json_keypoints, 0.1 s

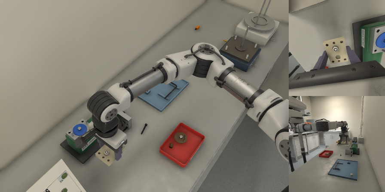R 701 223 102, 0 -1 -100, 100 -7 0, 58. Base. Camera 379 533 866, 36 -55 -75, -82 -57 3
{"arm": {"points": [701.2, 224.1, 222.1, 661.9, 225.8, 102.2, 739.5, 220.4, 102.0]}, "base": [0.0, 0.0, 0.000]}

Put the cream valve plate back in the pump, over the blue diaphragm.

{"arm": {"points": [727.5, 224.1, 267.9, 692.9, 225.2, 148.1, 760.5, 220.4, 147.7]}}
